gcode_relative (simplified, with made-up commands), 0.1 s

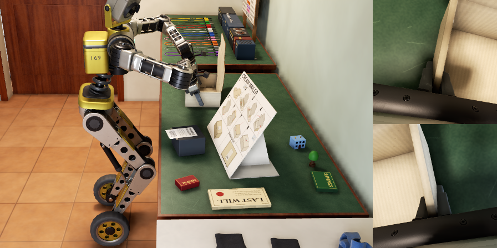R 426 -126 22, 42 -5 -91, -13 -99 0, 9. L 458 127 33, 43 -6 -90, -13 -99 0, 9. Base. Camera 55 -2137 915, 13 89 -44, 99 -14 3

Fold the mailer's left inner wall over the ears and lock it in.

T1 G91 G1 X0.0 Y0.0 Z0.0 A0.0 B0.0 C0.0 S7.0
T2 G91 G1 X-0.2 Y1.0 Z-8.6 A0.0 B0.0 C0.0 S8.0
